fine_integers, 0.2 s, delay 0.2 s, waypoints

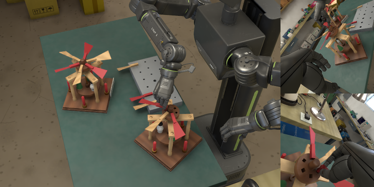R 396 200 235, 4 1 -100, 63 78 3, 1, tips 13 31 104, 13 50 105, 6 38 52, -9 36 47, -18 35 43. L 236 423 262, 0 0 -100, -82 58 0, 36, tips 12 -15 104, 18 -63 105, 3 -64 105, -10 -64 102, -23 -66 92. Base. Camera 739 935 1233, -21 -62 -75, -94 33 -1
39625,20005,23536,10377,29283,374,65,1293,3089,10389,1317,5007,10482,566,3821,5233,-865,3599,4686,-1838,3543,4257,23572,42260,26232,14436,-27901,23,3580,1215,-1515,10436,1764,-6317,10519,346,-6392,10481,-1044,-6414,10224,-2327,-6578,9150,0,0,0

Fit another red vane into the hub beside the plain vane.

39684,19960,22745,10420,29389,452,0,1441,4256,9989,1516,3811,10084,564,3822,5224,-801,3462,4747,-1800,3501,4332,23588,42269,26226,14438,-27901,19,3588,1199,-1492,10444,1760,-6291,10532,345,-6471,10524,-1048,-6478,10219,-2320,-6679,9155,-2,-12,4
